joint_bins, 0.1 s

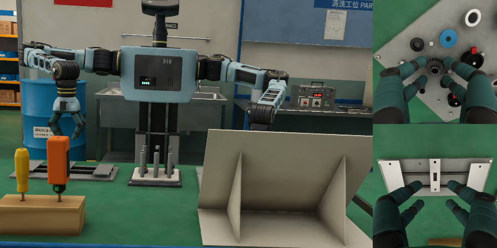R joints 109 76 -114 124 90 -82 -43, 389 -293 126, 0 0 -100, 0 100 0, 39, tips 18 -28 131, 19 27 131, -19 27 131, -19 -27 131. L joints 74 61 -91 89 -97 75 -95, 493 349 24, 0 0 -100, -55 -83 0, 25, tips 18 21 131, 19 -21 131, -19 -21 131, -19 20 131. Torso joints 740. Base. Camera 1563 62 415, -98 4 -19, 4 100 5

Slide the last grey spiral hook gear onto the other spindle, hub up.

128 128 128 128 128 128 128 90 128 128 128 128 128 128 128 128 128 128 128 128 128 128 128 128 128 128 128 57 128 128 128 128 128 128 128 128 128 128 128 128 128 128 128 128
